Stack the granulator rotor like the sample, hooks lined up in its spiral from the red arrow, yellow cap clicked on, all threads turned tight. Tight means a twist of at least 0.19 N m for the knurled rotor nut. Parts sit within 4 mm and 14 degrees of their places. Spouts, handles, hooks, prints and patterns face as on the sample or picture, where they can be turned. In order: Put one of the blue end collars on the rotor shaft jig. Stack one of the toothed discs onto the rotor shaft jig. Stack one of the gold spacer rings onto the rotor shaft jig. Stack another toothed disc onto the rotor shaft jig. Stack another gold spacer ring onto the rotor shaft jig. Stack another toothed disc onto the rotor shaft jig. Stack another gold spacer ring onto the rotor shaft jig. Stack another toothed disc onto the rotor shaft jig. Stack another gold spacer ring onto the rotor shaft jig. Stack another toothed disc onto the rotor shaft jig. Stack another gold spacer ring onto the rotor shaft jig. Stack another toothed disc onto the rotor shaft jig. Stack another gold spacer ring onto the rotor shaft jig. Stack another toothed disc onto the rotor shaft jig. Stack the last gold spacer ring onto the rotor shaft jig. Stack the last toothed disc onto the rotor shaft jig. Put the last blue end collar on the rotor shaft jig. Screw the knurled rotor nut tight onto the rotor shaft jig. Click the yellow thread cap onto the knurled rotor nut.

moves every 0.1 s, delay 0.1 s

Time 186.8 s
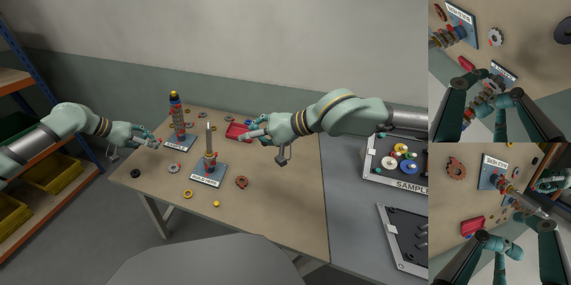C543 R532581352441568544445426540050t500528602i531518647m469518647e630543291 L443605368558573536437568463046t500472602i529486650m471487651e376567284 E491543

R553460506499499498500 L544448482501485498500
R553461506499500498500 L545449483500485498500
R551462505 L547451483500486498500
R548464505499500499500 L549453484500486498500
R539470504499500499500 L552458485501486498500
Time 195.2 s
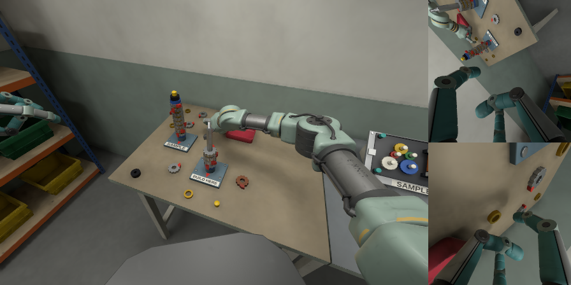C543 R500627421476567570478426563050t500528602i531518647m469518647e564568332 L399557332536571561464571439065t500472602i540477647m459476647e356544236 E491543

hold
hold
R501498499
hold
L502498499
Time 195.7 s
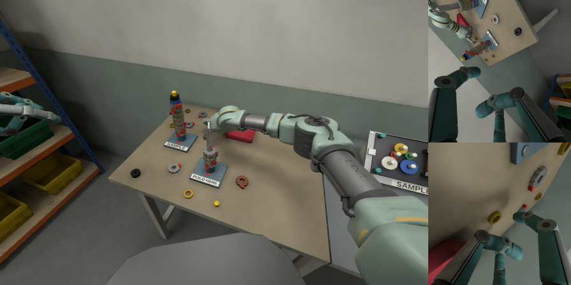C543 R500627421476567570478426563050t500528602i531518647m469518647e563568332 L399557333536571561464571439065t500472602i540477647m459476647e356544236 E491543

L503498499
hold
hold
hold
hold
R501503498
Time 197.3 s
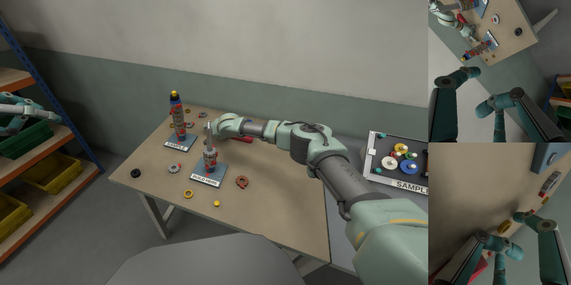C543 R500634421476567570478426563050t500528602i531518647m469518647e562573332 L400557333536571561464571439065t500472602i540477647m459476647e356544236 E491543

hold
R501498499
Ri497498501m503498501
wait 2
Ri497498501m503498501
Ri497498501m503498501
Ri497498501m503498501
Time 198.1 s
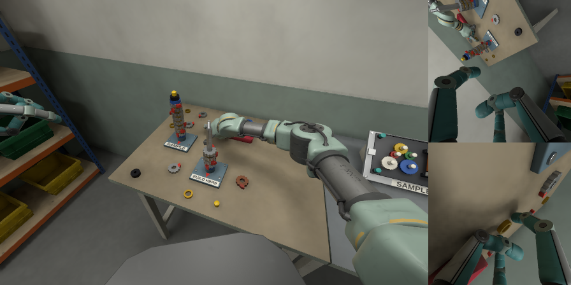C543 R500634421476567570478426563045t500528602i527515648m472516649e562573332 L400557333536571561464571439065t500472602i540477647m459476647e356544236 E491543

Ri497498501m503498501
Ri497499501m503498501
Ri497499501m503498501
Ri497499501m504498500
Ri497498501m505498500
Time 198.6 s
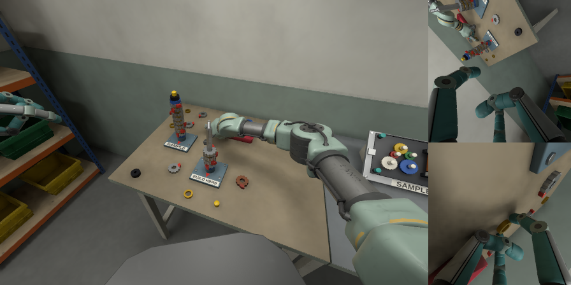C543 R500634421476567570478426563039t500528602i524514650m476514650e562573332 L400557333536571561464571439065t500472602i540477647m459476647e356544236 E491543

Ri496497500m505497499
Ri496496499
hold
R501498499m503498499 L504501501500502500500
R501494498i497497499 L507505502500504500500
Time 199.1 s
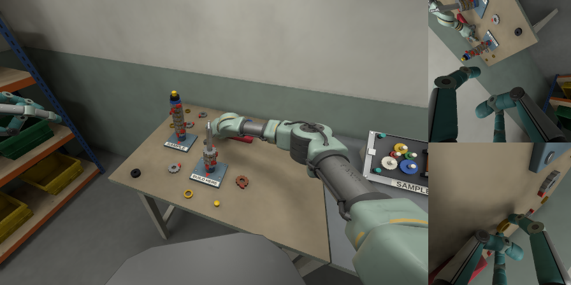C543 R500634421476567570478426563037t500528602i522513651m478513650e562573332 L400558333537571561464571439065t500472602i540477647m459476647e356544236 E491543

R502488497500499500500i497497499 L513513506500508500500
R502481496500497500500 L522523510500512501500
R504473489500494500500i497500500 L530533515500517501500
R506465479500490501500e531475500 L536540518499521501500
R509458469500487501500 L538544519499522501500
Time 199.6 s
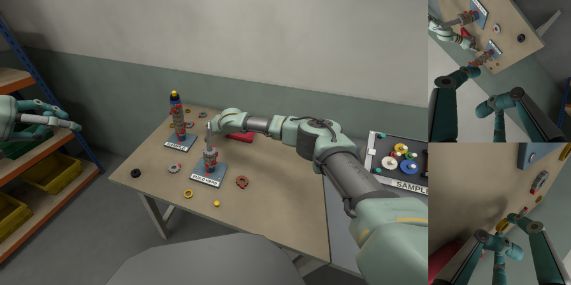C543 R501626418472567569474426562036t500528602i522511651m478512650e569567332 L409569338547571552452570447065t500472602i540477647m459476647e357547244 E491543

R510453462500485500500i497500499m504499500 L540545520499522501500
R509451458500484500500 L540545520500522501500e514515546
R508450457500484500500 L540545520500523501500
R506450458500485500500 L540545521500523501500
R504450459500486500500 L540546521500523501500
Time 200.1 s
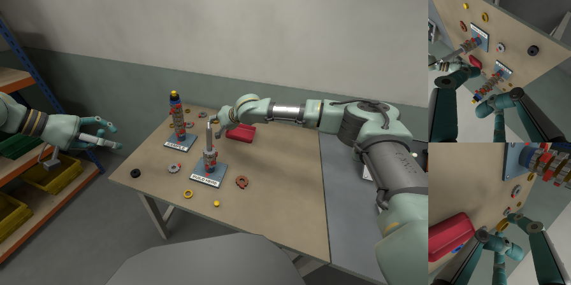C543 R504605401457566561461425554036t500528602i522511651m478511651e588553328 L427590346561573531436569467065t500472602i540477647m459476647e363554263 E491543

R502450459499487500500 L540546521500522501500
R500450458499488500500 L540546521500522501500
R498450456499489500500 L540546520500522501500
R497452455500489500500e516469487 L540547520500522502500
R495456453500490500500 L538546519501522502500
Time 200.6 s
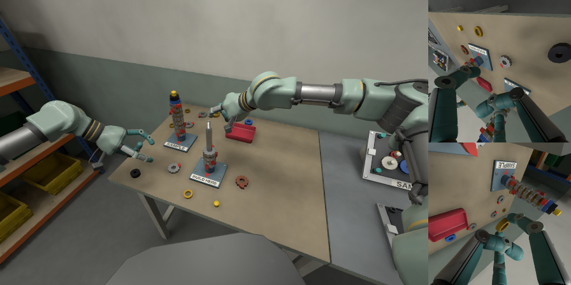C543 R504584382447567552452426547036t500528602i522511651m478511651e599539321 L444611355567573508427568490065t500472602i540477647m459476647e378566285 E491543

R493460450500491500500 L535543518501521502500
R491466449500492500500 L527536514501517501500
R490472449500493500500 L518527508500512501500
R492482456499494500500 L508516504500507501500
R494490467500496500500
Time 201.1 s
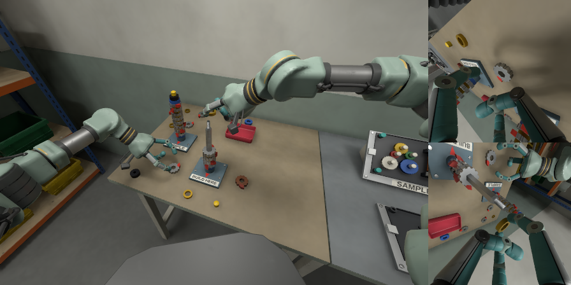C543 R500570361441567546447425541036t500528602i522511651m478511651e603529316 L455626361566574492426567509065t500472602i540477647m459476647e395574298 E491543

R496496480 L500501499
R497499490500499500500
hold
hold
R500499499
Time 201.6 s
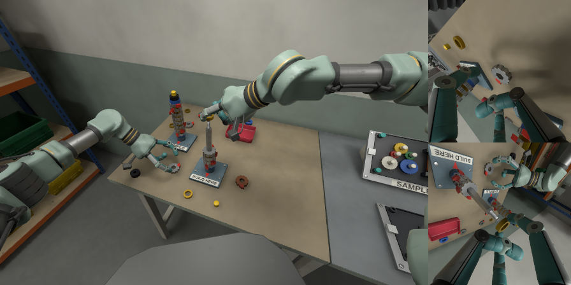C543 R499569356440567544446426540036t500528602i522511651m478511651e603528316 L455627361566575491426567509065t500472602i540477647m459476647e396575299 E491543

hold
hold
hold
L499498499
hold
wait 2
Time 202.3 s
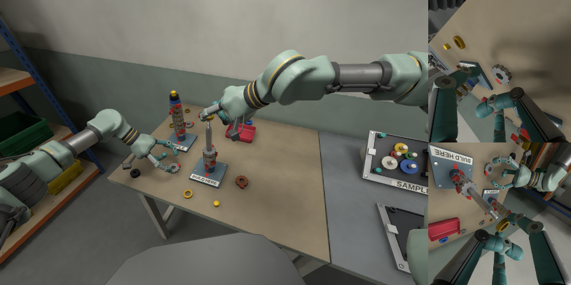C543 R499569356440567544446426540036t500528602i522511651m478511651e603528316 L455627361566575492426567509065t500472602i540477647m459476647e396575298 E491543

L500499498
hold
R500499499
R500504498 L500503498
R500510498501500501500 L500508498
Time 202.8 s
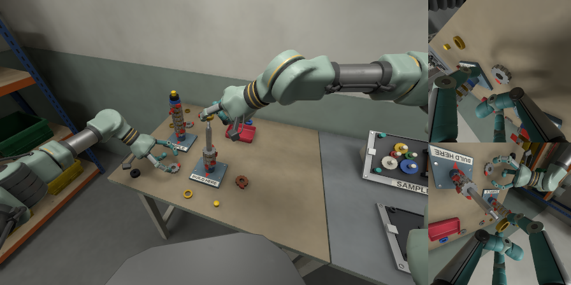C543 R499570356440567544446426540036t500528602i522511651m478511651e603528316 L455627361566575492426567509065t500472602i540477647m459476647e395575298 E491543

R500518498 L500514498
R500524498 L500516498e506507501
R500529498501500500500 L500514498
R500532498 L500511498
R499540499
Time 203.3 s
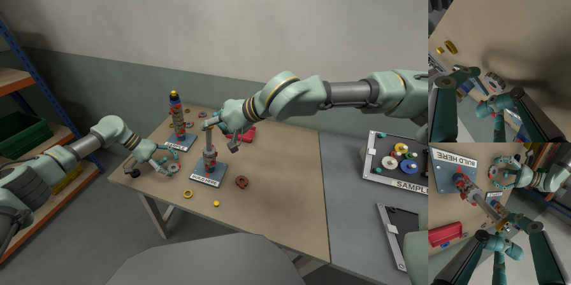C543 R499581356440566545447425539036t500528602i522511651m478511651e603537318 L455633361566575491426567509065t500472602i540477647m459476647e397577298 E491543

R500547499
R500549499
R500543498
R500532498
R500520498e496512502
